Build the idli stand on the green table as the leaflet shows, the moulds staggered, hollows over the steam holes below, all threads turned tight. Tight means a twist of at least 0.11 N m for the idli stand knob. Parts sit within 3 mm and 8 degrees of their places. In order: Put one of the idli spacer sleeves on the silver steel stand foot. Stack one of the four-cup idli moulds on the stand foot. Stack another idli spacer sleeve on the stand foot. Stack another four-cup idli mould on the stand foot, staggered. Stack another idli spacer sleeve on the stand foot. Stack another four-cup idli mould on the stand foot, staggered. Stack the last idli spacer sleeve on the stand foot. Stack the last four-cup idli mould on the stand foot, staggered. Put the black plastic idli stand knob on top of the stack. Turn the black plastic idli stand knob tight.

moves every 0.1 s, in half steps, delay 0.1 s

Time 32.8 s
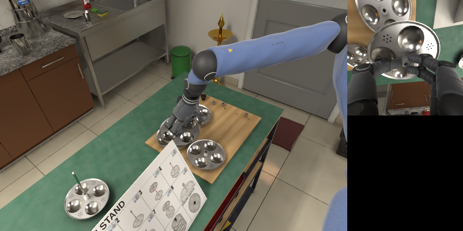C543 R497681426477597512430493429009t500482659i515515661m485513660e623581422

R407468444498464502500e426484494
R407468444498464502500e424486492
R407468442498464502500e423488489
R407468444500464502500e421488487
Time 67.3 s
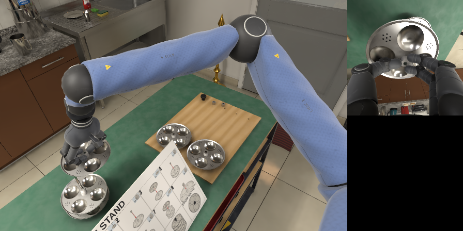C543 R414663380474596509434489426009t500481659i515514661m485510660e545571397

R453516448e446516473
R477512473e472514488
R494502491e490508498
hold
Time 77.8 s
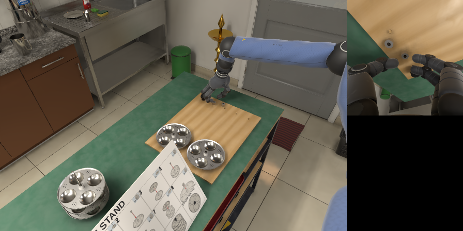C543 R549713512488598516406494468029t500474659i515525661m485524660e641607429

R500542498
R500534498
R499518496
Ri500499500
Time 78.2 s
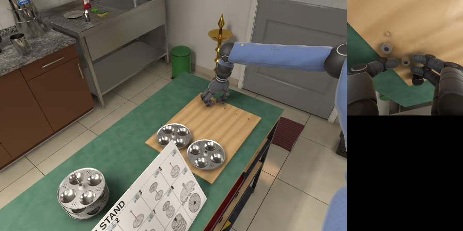C543 R549721513489598516406494468029t500474659i515525661m485524660e641611430

hold
hold
R502498498t500504500i500496501m500496500
R502496500t500505500m500495500
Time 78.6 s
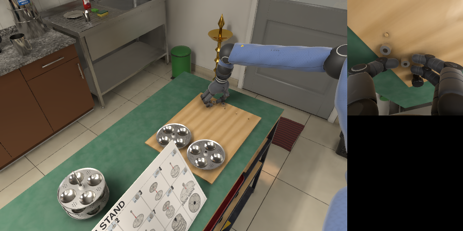C543 R549721512488598516406494468028t500474659i515524659m485524660e641611430

Ri500495501m500495500
R500496498t500504500i500495500m500495500
Ri500495500m500495500
Rt500503500i500495500m500495500
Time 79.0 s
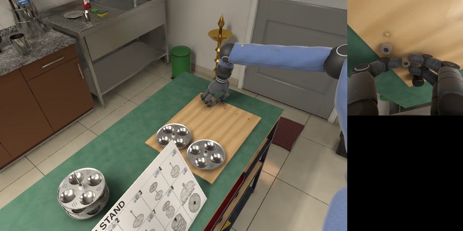C543 R549721513488598516406494468017t500479659i515518660m485518660e641611430

Rt500504500i500496501m500495500
Ri500496501m500495500
Rt500499499i500501500m500495500
Rt500498499m500495500
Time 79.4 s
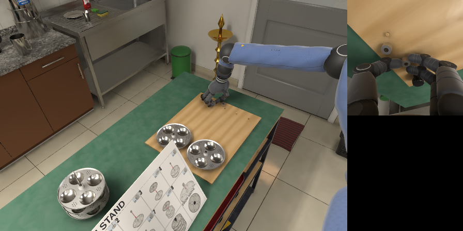C543 R549720513488598516406494468010t500482660i515515661m485513660e641611430

Rt500504497i500497498m500498498
Rt500508497i500494498m500498498
R501492496t500508497i500493498m500498498
R500478498m500497498e496492499
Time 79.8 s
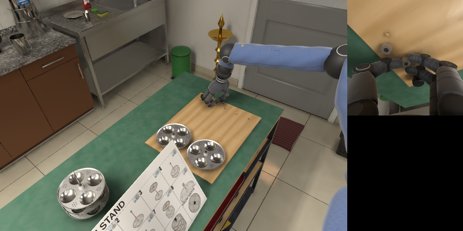C543 R549721513488598516406494468008t500483658i515516660m485511660e641611430

R499458496i500492497m500496498e494482497
R490430490t500506498i500491496e493474495
R480416478500498500500t500506497m500496498e491468492
R457422457498490500500t500507497i500491495m500496498e481466494
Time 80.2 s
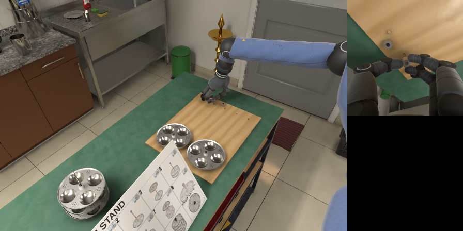C543 R548711512488598517406494468006t500484658i515515661m485510659e642607429

R439440437498484500500t500508496i500490494m500495497e474472497
R426458427498482498500i500489494e467478500
R423468424498482500500t500509496i500488494m500495498e465482502
R423472422496482499500m500497500e463484501
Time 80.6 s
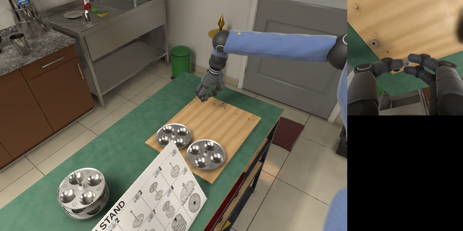C543 R535700499487598515410494458004t500485658i515515661m485507658e638600428

R423472422496482499500e459484500
R423470422498482500500e457486502
R423470422498480500500e455484502
R423472422496480499500i500487492e453482499
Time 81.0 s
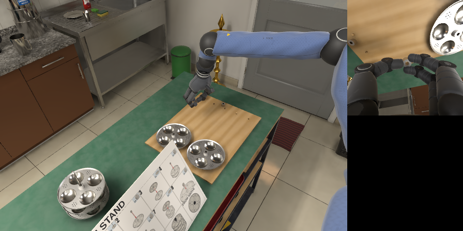C543 R519695483485598511416494446003t500486658i515515661m485507658e630595427

R421472422496482501500e449482499
R423472424498482502500
R423472422498482500500
R423472422498482500500
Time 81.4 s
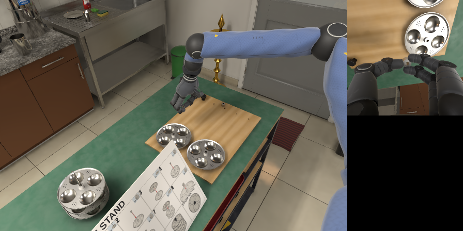C543 R503689467484598508424493435003t500486658i515515661m485507658e621591427

R423472422498482500500e440482495
R423472422496482499500i500486492m500499500e439480490
R421472422496482499500e435482490
R423474422498482502500e437486490
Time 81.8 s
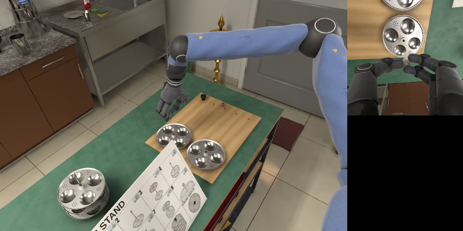C543 R486684451484599504433492426003t500486658i515515661m485507659e608586425

R423472422498482502500
R423472422498482500500
R421472422498482500500
R421472422498480500500e428484480
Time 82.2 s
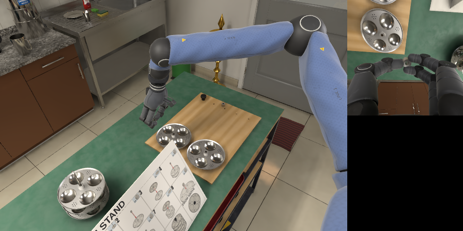C543 R470679435484599501443491418003t500486658i515515661m485507659e594582422

R423472422498482502500e429482476
R423472422498482502500
R423472422498482500500t500507496i500486490m500500501
R423472424498482500500
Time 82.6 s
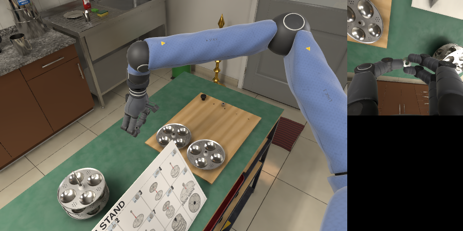C543 R454673419484599497455490411003t500486658i515515661m485507659e579578417

R423474422498482500500e423488467
R423474422498482502500e424486463
R423472422498482502500e422488459
R423472422498482500500e421492456
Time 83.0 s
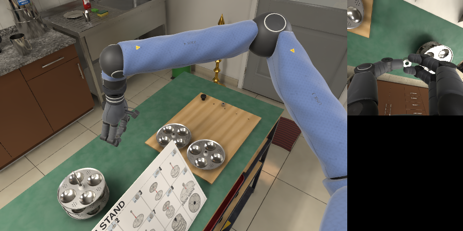C543 R437668404485599494467489406003t500485658i515515661m485507659e563574409

R421474422498482500500e418494452
R421476422498482500500e420494448
R421480422498484502500e421498446
R422484420498490502500
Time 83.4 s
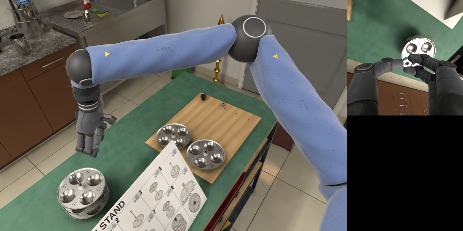C543 R421663388487599490479488403003t500485658i515515661m485507659e546571398

R425490423
R437494433
R452498450
R473498472
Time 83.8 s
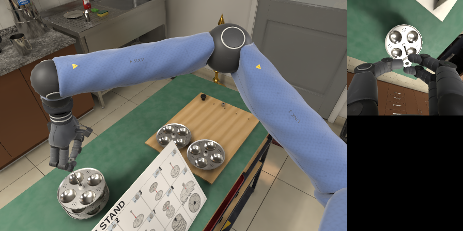C543 R407662373487599489482487402003t500485658i515515661m485507659e531572387

R490498488
R499498496
hold
hold
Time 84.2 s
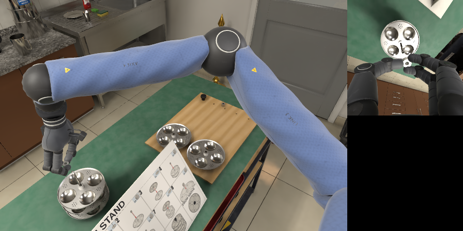C543 R404662371486598489482487402003t500485658i515515661m485507659e527572384

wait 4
R502498498
Rt500507497i500485489m500501501
hold
R501498496
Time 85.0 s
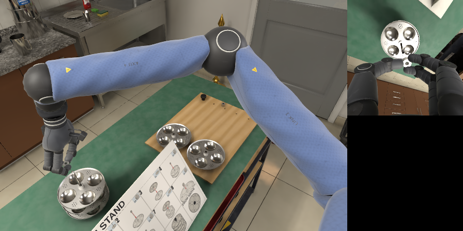C543 R404662371486598489482487402003t500485658i515515661m485507659e528572385

hold
R500502498
R504514499501500496500
R508528501501500494500e485508493
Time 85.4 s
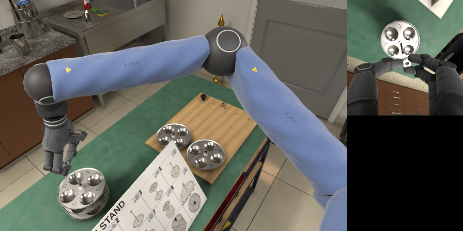C543 R404662371486598489482487402003t500485658i515515661m485507659e528573385

R508536501501500494500e486502489
R507534503503500494500e488496486
R504522501e488498488
R500510498500500498500
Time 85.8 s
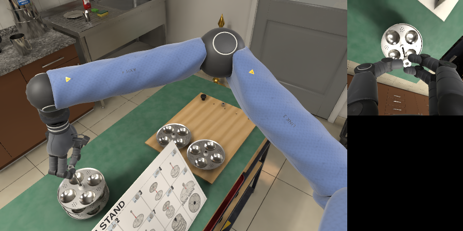C543 R406669372490599490482488402003t500485658i515515661m485507659e526572383

R496504497
R496502499
R496502499
R496502497
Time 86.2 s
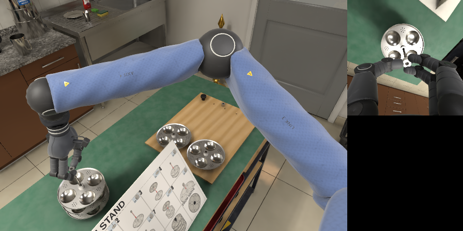C543 R406671372491599490482489402003t500485658i515515661m485507659e525573382

R498504498
R500506498
R500506498i500485490m500502502
hold
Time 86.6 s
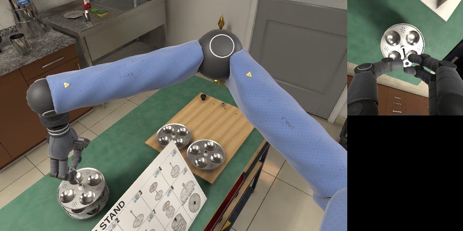C543 R405672372491599490482489402003t500485658i515515661m485507659e525573382

hold
hold
R500522498501500504500
R500548498501500506500
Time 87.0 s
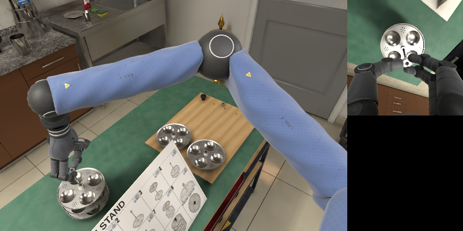C543 R405673372491599490482489402004t500485658i515515661m485507659e525574383

R502568498501500506500
R500574498501500506500t500506498i500487492m500499500
R501566496501500506500e503538529
R503552496501500504500
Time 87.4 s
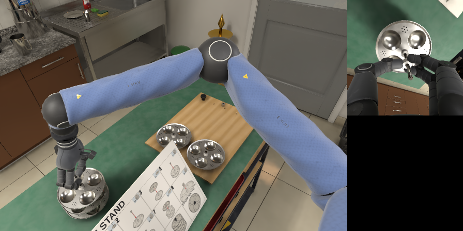C543 R405687372487599491482489402003t500486659i515513659m485508661e526581390

R502528498
R500510498
R500500498
hold
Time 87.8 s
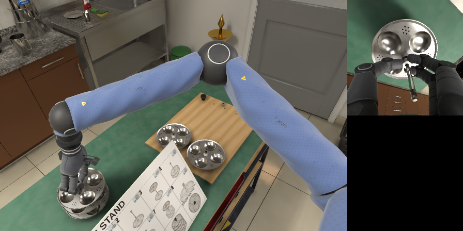C543 R405693372486599491482489402003t500486659i515513658m485508661e526585392

Rt500505497i500491495
Rt500502499i500497498
Rt500499500i500501500m500501500
Rt500498500i500502500m500502500
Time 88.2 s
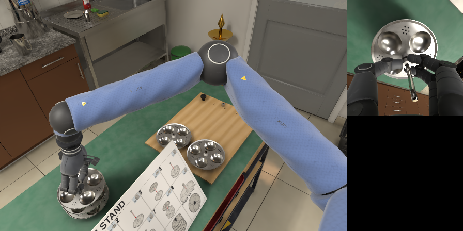C543 R405693372485599491482489402004t500485659i515514659m485508661e526585392

Rt500496500i500503500m500504500
Rt500495500i500503500m500505500
Rt500490500i500511500m500516499
Rt500492500i500513501m500518499
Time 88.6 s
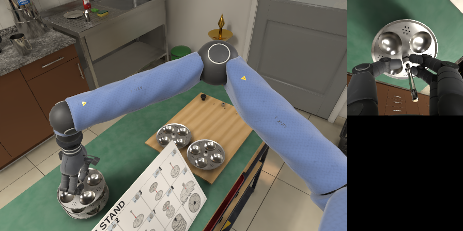C543 R405693372485599491482489402012t500481659i515518659m485512661e526585392

Ri500510501m500516499
Ri500501501m500504500
Ri500497500m500498500
Ri500496500
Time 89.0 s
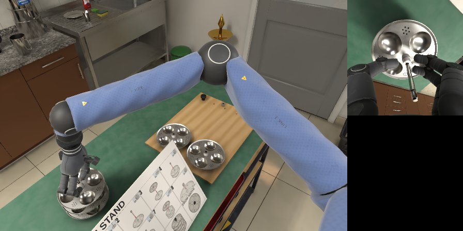C543 R405693372485599491482489402032t500474659i515528660m485528660e526585392

hold
hold
R530484491
R559470489
R575458500
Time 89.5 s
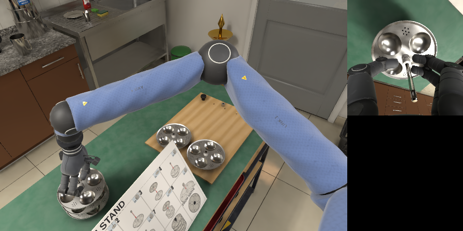C543 R407692372486599491482489402029t500473659i515525660m485525660e528584393

R570458515
R545462553
R522470586500502500500e533488517
R524482598503508505500e550494528
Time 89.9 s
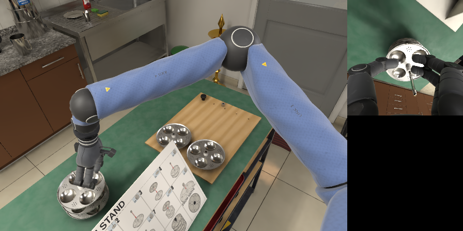C543 R421684376485598492482489402029t500474659i515525660m485525660e541578400

R543488594508514514500e579500546
R569496584512520521500
R585500577516524523500
R590508572516524525500e633518562
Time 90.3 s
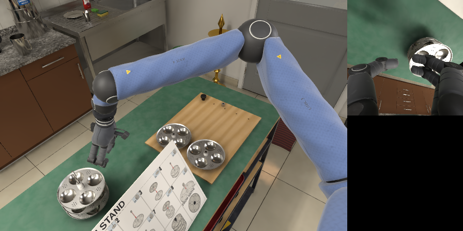C543 R429682397476597498474492404029t500473659i515525660m485525660e558577409

R589512570516524525500e630522553
R587516567516524525500e628528547
R587520567514524523500e621534539
R585524569506524511500e598530529
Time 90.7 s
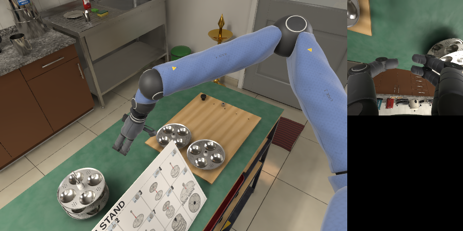C543 R448685413460590514458496409029t500473659i515525660m485525660e586581420

R584526571496524499500e574526520
R578530570490524490500e552522514
R580534570488524486500e542522512
R580538570487526485500e536524513
